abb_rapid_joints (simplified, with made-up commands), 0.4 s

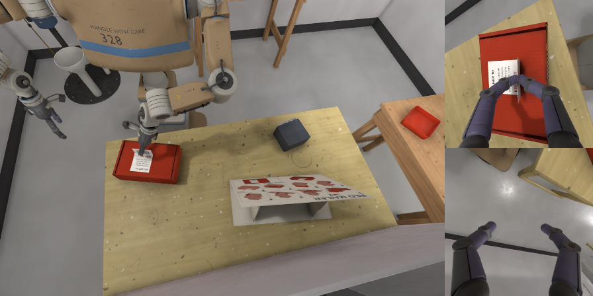R joints 102 59 -113 134 -73 -15 133, 313 -334 131, 17 1 -98, 86 50 15, 80, tips 0 -49 146, 0 48 147. L joints 72 11 -79 89 -70 -22 148, 410 -5 111, 17 -39 -90, -96 12 -24, 0, tips 0 5 146, 0 -6 146. Torso joints 547. Base. Camera 747 265 889, -40 6 -91, 4 100 5
T_ROB_R: MoveAbsJ [101.9,59.1,-112.8,133.9,-73.2,-14.6,132.8], v10, fine, tool0;
T_ROB_R: g_MoveTo 80.0;
T_ROB_R: Set_thumb [0.0,-49.1,146.4];
T_ROB_R: Set_index [0.0,47.5,146.5];
T_ROB_L: MoveAbsJ [71.5,11.0,-78.6,88.5,-69.9,-21.7,147.6], v10, fine, tool0;
T_ROB_L: g_MoveTo 0.0;
T_ROB_L: Set_thumb [0.0,5.1,145.5];
T_ROB_L: Set_index [0.0,-6.4,146.0];
Set_torso [546.8];
Set_base [0.0,0.0,0.0];

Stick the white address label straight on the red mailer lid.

T_ROB_R: MoveAbsJ [101.8,59.1,-112.8,133.8,-73.2,-14.6,132.7], v10, fine, tool0;
T_ROB_R: g_MoveTo 80.2;
T_ROB_R: Set_thumb [0.0,-49.0,146.4];
T_ROB_R: Set_index [0.0,47.9,146.5];
T_ROB_L: MoveAbsJ [72.8,8.2,-77.8,78.6,-72.3,-13.6,144.5], v100, fine, tool0;
T_ROB_L: g_MoveTo 13.2;
T_ROB_L: Set_thumb [0.0,17.7,145.9];
T_ROB_L: Set_index [0.0,-18.1,146.4];
